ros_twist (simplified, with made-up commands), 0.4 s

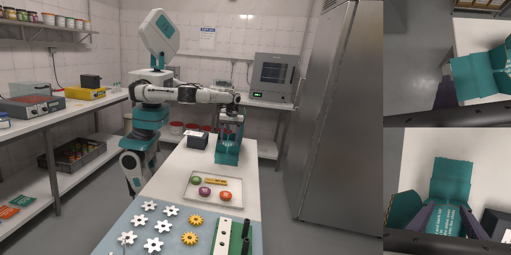R 548 -142 72, 2 0 -100, -100 -2 -2, 68. L 542 223 19, 30 -24 -92, -3 -97 25, 0. Base. Camera 534 -1377 566, -15 93 -33, 98 19 7

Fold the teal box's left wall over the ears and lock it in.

right_twist: {linear: {x: 0.000, y: 0.000, z: 0.000}, angular: {x: 0.00, y: 0.00, z: 0.00}}
right_gripper: {position: 0.069}
left_twist: {linear: {x: 0.000, y: -0.033, z: -0.010}, angular: {x: -0.01, y: 0.00, z: 0.01}}
left_gripper: {position: 0.000}
cmd_vel: {linear: {x: 0.000, y: 0.000}, angular: {z: 0.000}}
